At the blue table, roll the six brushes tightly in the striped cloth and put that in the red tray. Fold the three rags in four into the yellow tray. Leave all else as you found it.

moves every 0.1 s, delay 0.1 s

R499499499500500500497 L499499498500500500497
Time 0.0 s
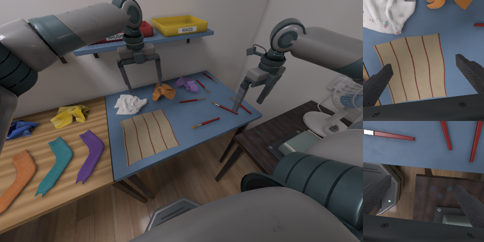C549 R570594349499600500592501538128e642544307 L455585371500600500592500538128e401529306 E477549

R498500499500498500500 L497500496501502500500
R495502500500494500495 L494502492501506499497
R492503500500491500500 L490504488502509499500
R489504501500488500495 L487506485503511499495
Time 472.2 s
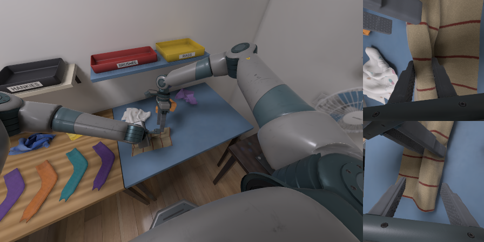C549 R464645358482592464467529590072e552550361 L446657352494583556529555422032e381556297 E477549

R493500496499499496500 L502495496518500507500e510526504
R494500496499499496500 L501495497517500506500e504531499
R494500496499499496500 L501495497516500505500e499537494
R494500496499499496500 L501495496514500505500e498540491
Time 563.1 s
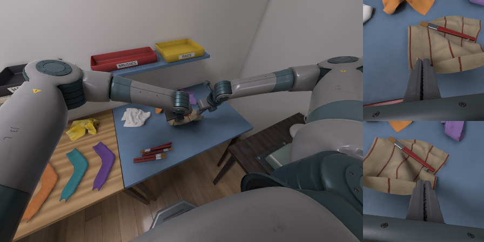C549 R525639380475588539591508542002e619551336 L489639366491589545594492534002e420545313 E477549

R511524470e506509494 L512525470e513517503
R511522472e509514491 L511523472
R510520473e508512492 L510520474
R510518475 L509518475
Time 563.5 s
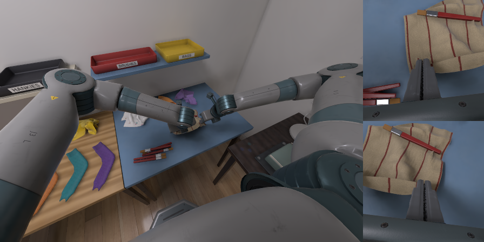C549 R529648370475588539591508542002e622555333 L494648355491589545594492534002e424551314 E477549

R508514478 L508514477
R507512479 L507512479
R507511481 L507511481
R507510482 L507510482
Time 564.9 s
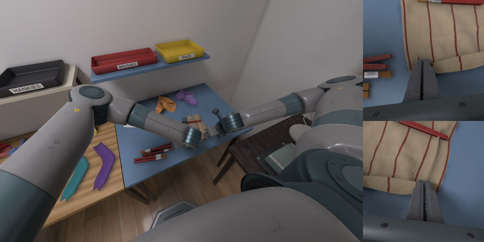C549 R535659356475589539591508542002e627562328 L499659341491589545594492534002e429562315 E477549

hold
hold
hold
R500498498503500501500 L500498498503500502500e504506500
R500497497507500503500 L500497498507500503500e507510500
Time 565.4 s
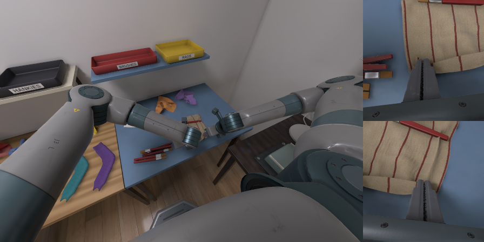C549 R534659356475589539591508542002e627562328 L499659341491589545594492534002e429562315 E477549

R501496497510500504500 L501496497510500504500e509518499
R501495497512500505500 L501495496513500505500e510524498
R500495496514500506500 L501495496514500506500e511528497
R500495495515500507500 L501495495515500506500e513530496
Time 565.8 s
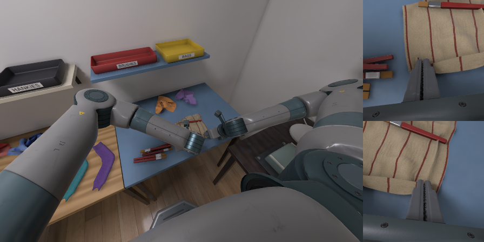C549 R535657356471583548590507542002e629564325 L499657341487583554594493534002e431567314 E477549

R501494495516500507500 L501494495515500506500e515529495
R501494495515500507500 L501494495516499506500e519522496
R500494495514500506500 L501494496515500506500e522517496
R500494496513500505500 L501495496513500506500e519516496
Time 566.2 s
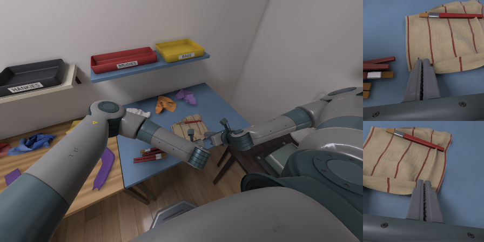C549 R535656354465570562590506544002e632568321 L500655339481571568594494532002e436576313 E477549

R500495496511499504500 L501496496511500505500e513516496
R500496497509499504500 L500496497509500503500e509517495
R500496498 L500497498
R499497498
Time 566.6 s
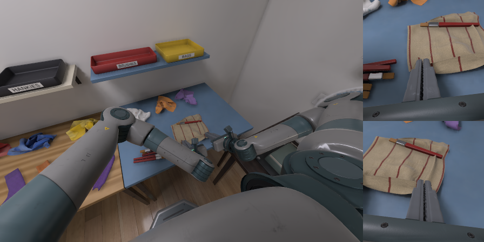C549 R535654353461559571589505545002e633572319 L500654338477559578595495531002e441582311 E477549

hold
hold
hold
hold
R500499499500500500532 L500499498500500500532
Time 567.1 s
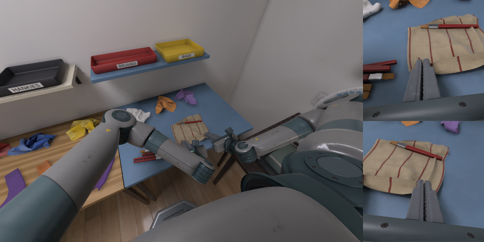C549 R535654353460557572589505545002e633573319 L500654338477557579595495531002e442583311 E477549

hold
hold
L499499499
hold
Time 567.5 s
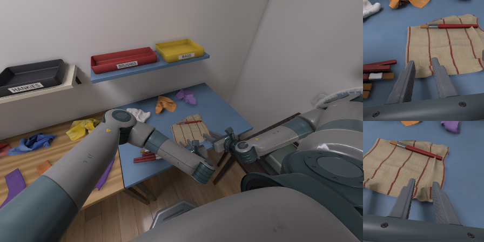C549 R535654353460557572589505545034e633573318 L500654338477557579595495531034e442583311 E477549

hold
hold
R500497501497500498500 L498496500496500499500
R500494503493500496500 L496493501492500497500
R500490505489500495500 L494491502488500495500
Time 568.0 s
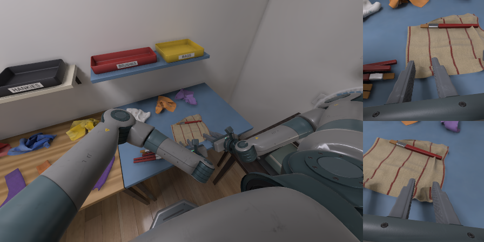C549 R535654354461559571589505545034e633572318 L500653339478560577595495531034e441583311 E477549

R500488505486500494500 L493489503486500494500
R501487505484501493500 L493488503485500494500
R500487506485500493500 L494488503485500494500e473486501
R500489506487500494500 L495489504487500494500e476486501
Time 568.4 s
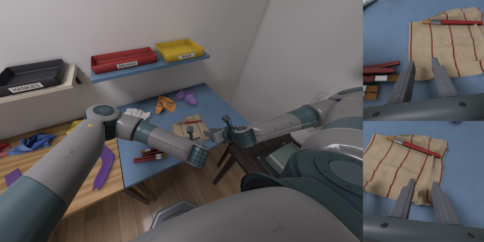C549 R536650356466573560590506544034e635565318 L498650340482574565594494533034e431579312 E477549

R500492507489500495500 L495491505490500495500
R500494507492500496500 L496493506493501497500
R500495507494499497500 L497494508495502498500
R499496507496498498500 L497496509496503499500
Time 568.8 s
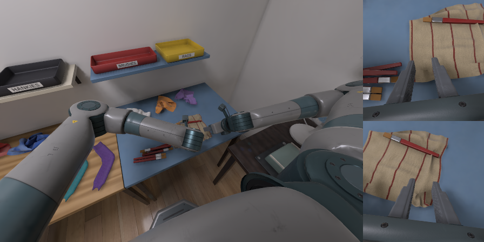C549 R536647359471582549590506543034e634561320 L496647342486582556594493533034e423574312 E477549

R499497509496496498500 L497497510497505499500
R498497509497495497500 L498497511497507500500
R498497510497494497497e496491506 L499497512497509501500
R498497509497492497497 L500497512496511501500
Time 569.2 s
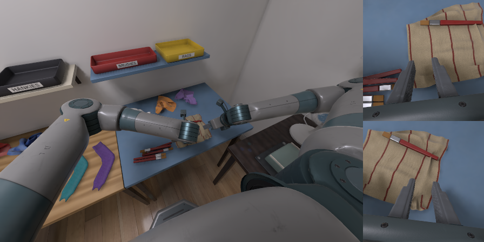C549 R536646362471585544588506547034e633559321 L496646346490585553596494527034e419572312 E477549

R499497510498491497500 L501497512496513501500
R498497509498490496500 L501497513496515501500
R498497510498489496500 L501496513497516502500
R497496510498489496500 L501496514497517502500e492486500
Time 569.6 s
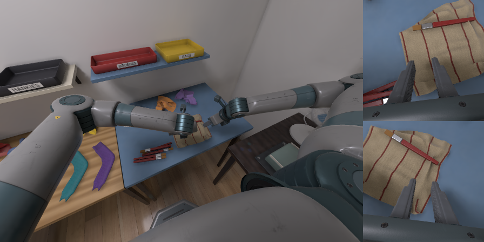C549 R535646366469587538582504557031e632556322 L496646351497587549599497511034e416569312 E477549

R498497510498488496500 L502497514497518502500e492485500
R498497510498487496497 L502498515497519502500
R498498510499486496500 L502497515497519503500
R498497510499486497500 L502498514496520503500
